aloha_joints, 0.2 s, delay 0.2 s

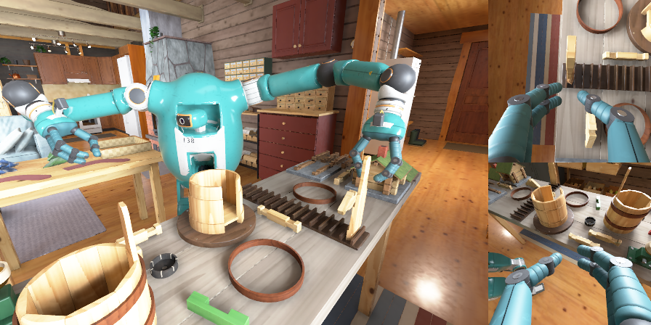R joints 20 79 2 113 115 -65 50, 426 -277 207, 31 70 -64, 91 -41 0, 23, tips 0 -20 146, 12 19 147, -12 20 147. L joints 95 76 -95 61 -53 69 -146, 583 425 163, 22 -30 -93, -81 -59 0, 22, tips 0 20 145, 12 -19 147, -12 -19 147. Torso joints 480. Base. Camera 1045 46 364, -94 14 -31, 15 99 -1
[1.661, 1.324, -1.649, 1.064, -0.921, 1.199, -2.553, 0.18, 0.000, 0.020, 0.145, 0.012, -0.019, 0.147, -0.012, -0.019, 0.147, 0.345, 1.384, 0.033, 1.972, 2.014, -1.133, 0.871, 0.18, 0.000, -0.020, 0.146, 0.012, 0.019, 0.147, -0.012, 0.020, 0.147, 0.480, 0.000, 0.000, 0.000]

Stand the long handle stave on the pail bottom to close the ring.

[1.655, 1.306, -1.649, 1.060, -0.924, 1.186, -2.544, 0.18, 0.000, 0.020, 0.145, 0.012, -0.020, 0.147, -0.012, -0.019, 0.147, 0.345, 1.384, 0.032, 1.971, 2.014, -1.133, 0.871, 0.18, 0.000, -0.020, 0.146, 0.012, 0.020, 0.146, -0.012, 0.020, 0.147, 0.480, 0.000, 0.000, 0.000]
